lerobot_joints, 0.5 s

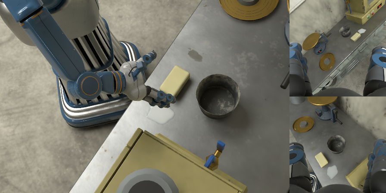R joints 79 14 9 100 62 57 -26, 342 -592 457, 83 12 -54, 9 -99 -8, 115, tips 0 -72 116, 15 70 117, -15 70 117. L joints 1 -12 -6 135 57 57 -48, 335 82 585, 29 -87 -39, -92 -14 -37, 115, tips 0 72 116, 15 -71 117, -15 -71 117. Torso joints 412. Camera 341 -1036 1465, -4 37 -93, 97 -20 -12
{"right_j1.pos": 78.6, "right_j2.pos": 13.6, "right_j3.pos": 8.7, "right_j4.pos": 99.6, "right_j5.pos": 61.8, "right_j6.pos": 56.6, "right_j7.pos": -25.9, "right_grip.pos": 100, "right_thumb_x.pos": 0.0, "right_thumb_y.pos": -71.8, "right_thumb_z.pos": 115.7, "right_index_x.pos": 15.2, "right_index_y.pos": 70.5, "right_index_z.pos": 117.4, "right_middle_x.pos": -15.2, "right_middle_y.pos": 70.5, "right_middle_z.pos": 117.4, "left_j1.pos": 0.7, "left_j2.pos": -12.3, "left_j3.pos": -5.6, "left_j4.pos": 134.7, "left_j5.pos": 56.7, "left_j6.pos": 56.7, "left_j7.pos": -48.1, "left_grip.pos": 100, "left_thumb_x.pos": 0.0, "left_thumb_y.pos": 72.0, "left_thumb_z.pos": 115.6, "left_index_x.pos": 15.2, "left_index_y.pos": -70.7, "left_index_z.pos": 117.3, "left_middle_x.pos": -15.2, "left_middle_y.pos": -70.7, "left_middle_z.pos": 117.3, "t1.pos": 411.7}

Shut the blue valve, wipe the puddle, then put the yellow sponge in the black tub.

{"right_j1.pos": 72.2, "right_j2.pos": 22.0, "right_j3.pos": 15.9, "right_j4.pos": 94.0, "right_j5.pos": 66.0, "right_j6.pos": 20.6, "right_j7.pos": 8.1, "right_grip.pos": 100, "right_thumb_x.pos": 0.0, "right_thumb_y.pos": -71.6, "right_thumb_z.pos": 115.8, "right_index_x.pos": 15.3, "right_index_y.pos": 70.4, "right_index_z.pos": 117.4, "right_middle_x.pos": -15.3, "right_middle_y.pos": 70.4, "right_middle_z.pos": 117.4, "left_j1.pos": 0.7, "left_j2.pos": -12.4, "left_j3.pos": -5.6, "left_j4.pos": 134.6, "left_j5.pos": 56.6, "left_j6.pos": 56.7, "left_j7.pos": -48.0, "left_grip.pos": 100, "left_thumb_x.pos": 0.0, "left_thumb_y.pos": 72.0, "left_thumb_z.pos": 115.6, "left_index_x.pos": 15.2, "left_index_y.pos": -70.7, "left_index_z.pos": 117.3, "left_middle_x.pos": -15.2, "left_middle_y.pos": -70.7, "left_middle_z.pos": 117.3, "t1.pos": 411.3}
